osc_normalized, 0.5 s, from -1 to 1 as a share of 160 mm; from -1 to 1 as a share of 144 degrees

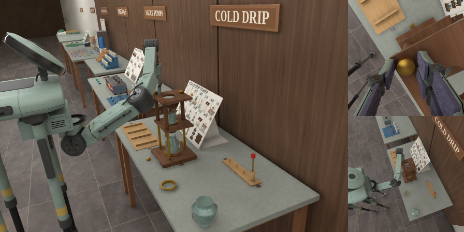R 687 175 391, 1 7 -100, 87 -49 -3, 33. Base. Camera 212 -1287 854, 34 86 -38, 92 -39 -7

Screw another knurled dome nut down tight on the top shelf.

[0.000, 0.000, 0.000, -0.004, -0.016, 0.256, 0.74, 0.000, 0.000, 0.000]
